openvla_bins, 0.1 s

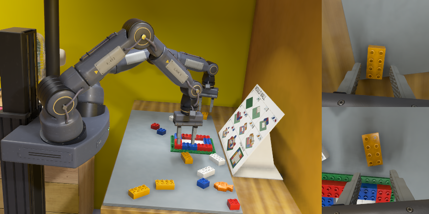R 101 137 1460, -7 95 32, -99 -2 -17, 48. L 238 11 1930, -7 95 32, -97 -14 21, 48. Base. Camera 666, 7 -95 -32

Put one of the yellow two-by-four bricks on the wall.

129 135 125 129 126 126 110 128 128 128 128 128 128 110 128 128 128
